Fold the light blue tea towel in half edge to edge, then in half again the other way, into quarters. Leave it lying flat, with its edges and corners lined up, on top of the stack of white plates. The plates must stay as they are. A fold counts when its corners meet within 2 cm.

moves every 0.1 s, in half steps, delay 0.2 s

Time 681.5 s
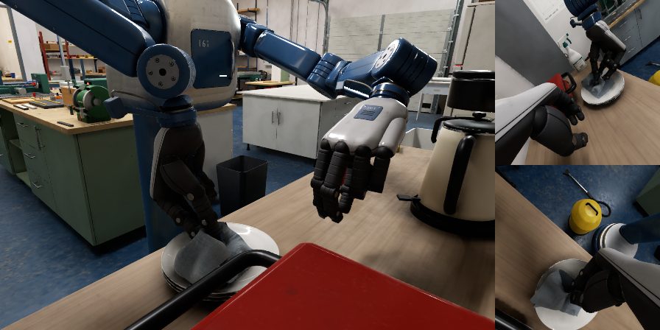C519 R484570365557572460446569548000t517554678i534567677m504573679r485561579l469559572e376448388 L533559372485598484569522569030t521459677i533408678m509407678r486443594l470444585e569514508

L424494494475496526500e486560520
L428498489478496522500
L432500487479498520500
L436502486483498519500e472534497
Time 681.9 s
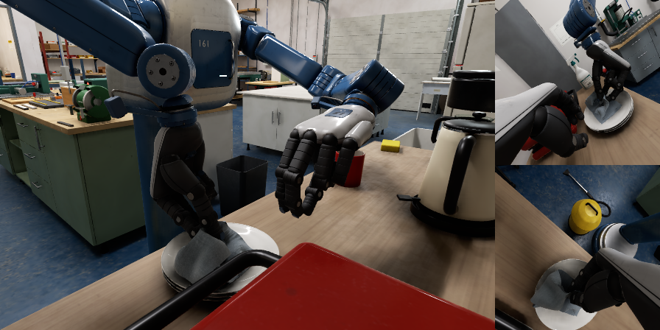C519 R484570365557572460446569548000t517554678i534567677m504573679r485561579l469559572e376448388 L519558369472591470562541566031t521459677i533407678m509407678r486443594l470444585e569524514

L440504487484498516500e482516496
L446506485484496514500e482512491
L449510486485496512500e475518489
L454514482489498510500e469514483
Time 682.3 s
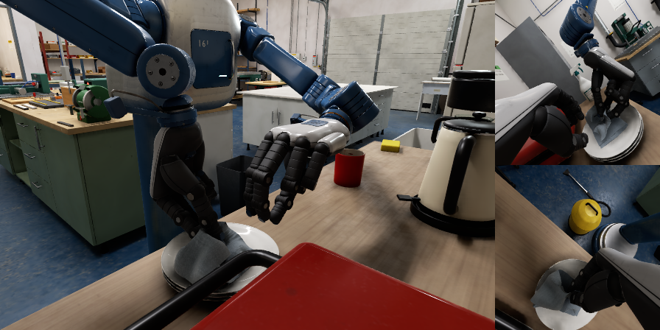C519 R484570365557572460446569548000t517554678i534567677m504573679r485561579l469559572e376448388 L506559364463583459556555562031t521459677i533407678m509407678r486443594l470444585e565529514

L458514483492498507500e468510479
L475510489e476506485
L491502499
hold
